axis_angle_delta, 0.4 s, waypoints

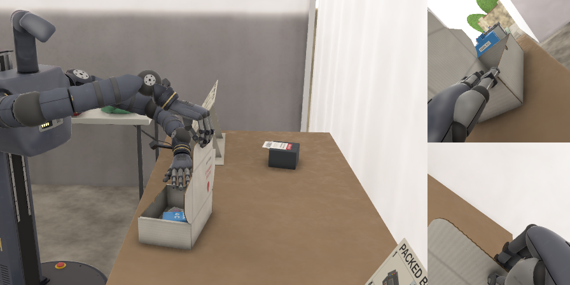R 751 -100 1068, 23 4 -97, 93 27 23, 0, tips 15 39 123, 20 52 125, 4 51 124, -13 50 122, -28 51 110. L 585 69 807, 18 -33 -93, -41 83 -38, 29, tips 56 -104 74, 27 -144 97, 5 -151 103, -18 -146 95, -40 -121 88. Base. Camera 1279 -1286 1516, -36 87 -33, 92 39 1

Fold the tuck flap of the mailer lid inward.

right position: -0.6 -0.1 -0.2; rotation: 0.14 -0.99 -0.01 12.7; thumb: 0.3 2.8 -1.3; index: 0.0 -1.6 -0.7; middle: 0.0 -0.6 -0.3; ring: 0.1 -0.4 -0.2; little: 0.1 -0.2 -0.1
left position: -0.1 0.3 -0.8; rotation: 0.62 0.78 0.03 2.1; gripper: 3.0; thumb: 0.0 0.0 0.0; index: 0.0 -0.1 -0.1; middle: 0.0 -0.1 0.0; ring: 0.1 1.6 1.5; little: -0.1 -0.2 -0.2
base: 0.0 0.0 0.0
